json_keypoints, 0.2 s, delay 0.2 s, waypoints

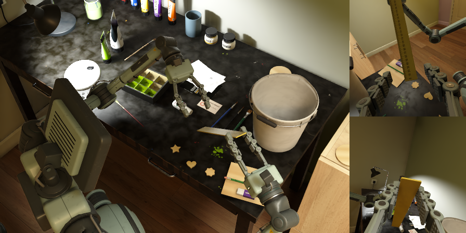R 542 -201 352, 10 96 26, 99 -10 0, 33. L 568 41 226, -10 -90 -42, -99 11 0, 65. Camera 56 -722 1274, 32 56 -76, 85 -52 -3
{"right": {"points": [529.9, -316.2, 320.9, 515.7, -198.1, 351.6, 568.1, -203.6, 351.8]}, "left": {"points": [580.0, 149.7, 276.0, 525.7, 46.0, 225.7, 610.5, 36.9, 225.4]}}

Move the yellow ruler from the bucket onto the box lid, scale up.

{"right": {"points": [530.0, -315.9, 320.8, 521.2, -198.3, 351.6, 562.9, -202.7, 351.7]}, "left": {"points": [579.5, 148.3, 277.0, 533.0, 44.2, 225.6, 602.9, 36.8, 225.4]}}
